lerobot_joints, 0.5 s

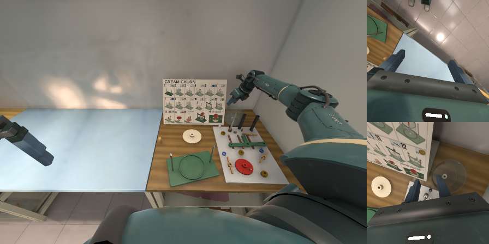R joints 76 59 -77 41 -84 63 -27, 584 -590 1024, 41 5 -91, 9 -100 -1, 40. L joints 113 57 -84 122 -65 104 -110, 338 214 1230, 0 0 -100, 0 100 0, 110. Torso joints 504. Base. Camera 106 -35 1440, 69 -31 -66, -42 -91 0
{"right_j1.pos": 76.1, "right_j2.pos": 59.1, "right_j3.pos": -77.2, "right_j4.pos": 41.0, "right_j5.pos": -84.0, "right_j6.pos": 63.3, "right_j7.pos": -26.8, "right_grip.pos": 36, "left_j1.pos": 113.4, "left_j2.pos": 56.9, "left_j3.pos": -83.6, "left_j4.pos": 122.3, "left_j5.pos": -64.7, "left_j6.pos": 104.4, "left_j7.pos": -110.5, "left_grip.pos": 100, "t1.pos": 503.6, "forward.pos": 0.0, "left.pos": 0.0, "turn_left.pos": 0.0}

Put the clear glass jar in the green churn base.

{"right_j1.pos": 76.7, "right_j2.pos": 58.1, "right_j3.pos": -77.7, "right_j4.pos": 40.0, "right_j5.pos": -85.4, "right_j6.pos": 63.2, "right_j7.pos": -25.0, "right_grip.pos": 36, "left_j1.pos": 113.4, "left_j2.pos": 56.9, "left_j3.pos": -83.6, "left_j4.pos": 122.3, "left_j5.pos": -64.6, "left_j6.pos": 104.4, "left_j7.pos": -110.5, "left_grip.pos": 100, "t1.pos": 503.6, "forward.pos": 0.0, "left.pos": -0.1, "turn_left.pos": 0.0}
